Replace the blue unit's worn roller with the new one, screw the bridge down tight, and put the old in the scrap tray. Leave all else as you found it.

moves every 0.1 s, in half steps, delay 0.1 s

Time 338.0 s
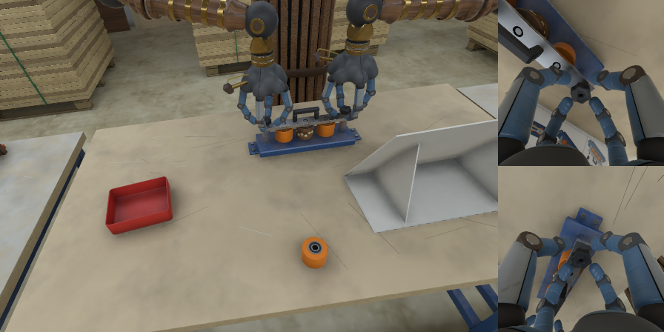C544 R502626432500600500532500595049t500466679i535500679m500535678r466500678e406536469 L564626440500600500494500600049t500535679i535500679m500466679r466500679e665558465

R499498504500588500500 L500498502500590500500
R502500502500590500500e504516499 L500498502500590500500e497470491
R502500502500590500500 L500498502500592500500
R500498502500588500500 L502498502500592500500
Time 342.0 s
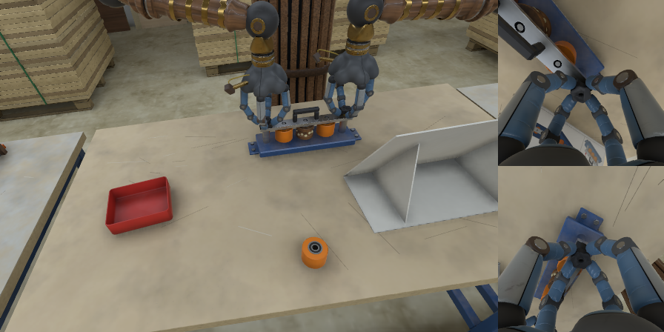C544 R502626432500600500511500599029t500476678i525500678m500525678r476500678e407535469 L564626440500600500472500596029t500524678i524499678m500476677r476500677e665558465

R499496504500410500500 L499496504498408500500
R499496504500410500500 L499496504500408500500e493532507
R500496502500408500500 L499496504500406500500
R500496502500414500500t500508496i489499495m500489495r511500495e505488497 L499496504500410500500t500490495i485500492m500514493r514502493e491530507
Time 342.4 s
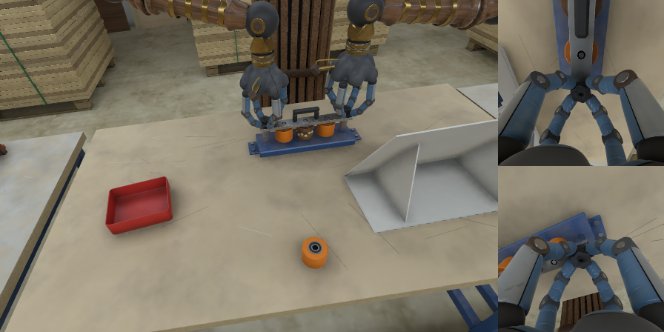C544 R502626432500600500444500583029t500476678i524500678m500525678r476500678e407532468 L564626440500600500416500554029t500525678i524499678m499476677r476500678e664565467

R499496504500432500500t500501499i498500499m500498499r502500499 L499496504500428500500t500498499i497500499m500502499r503500499
R499496504500454500500t500499500i501500500m500501500r499500500 L499496504500454500500t500501500i501500500m500499500r499500500
R500498502500478500500t500499500i501500500m500501500r499500500 L499498504500478500500t500501500i501500500m500499500r499500500
R500498502t500499500i501500500m500502500r498500500 Lt500502499i501499499m499499499r498501499
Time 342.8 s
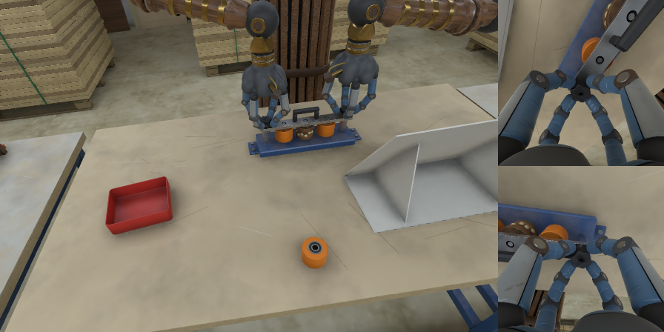C544 R502625433500600500413500549033t500474679i526500679m500526678r474500678e408530468 L564625440499600500400499509032t500526678i526500678m500474678r474499678e663571469

Rt500498499i502500499m500502499r498500499 Lt500502499i502499499m499498499r498501499
Rt500492500i508500500m500508500r492500500 L500498502t500506500i507500500m499493500r493501500
Rm500507500r493500500 Lt500506501i508500500m500492501r493500501
R500498502500510500500m500505501 L500498502498510500500t500505501i506501501r494500501
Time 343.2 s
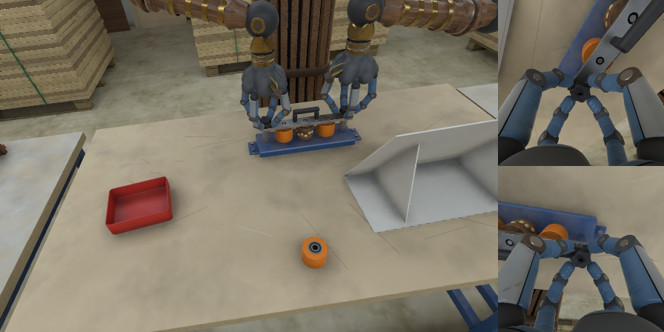C544 R502625433500600500413500549043t500469679i531500678m500531678r469499678e408530468 L564625440500600500400500508041t500531678i531499678m499470677r470500677e663572469

R500498502500530500500e502502498 L500500502498532500500
R502498502500552500500m500501501r499501501 L500498502500556500500r498500501e502470488
R502498502500576500500 L500498502500578500500t500501500
R500500502498590500500 L502498502500590500500
